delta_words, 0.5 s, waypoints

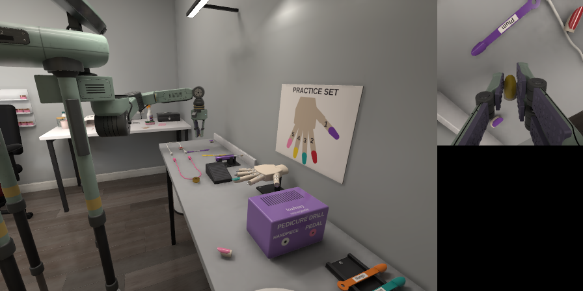R -112 306 1201, 1 100 0, -95 0 30, 15. Base. Camera 397, 0 30 95, 100 -1 0

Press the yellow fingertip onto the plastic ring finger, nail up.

R right 25 up 35 near 128 cw 14 close 15 B500500500
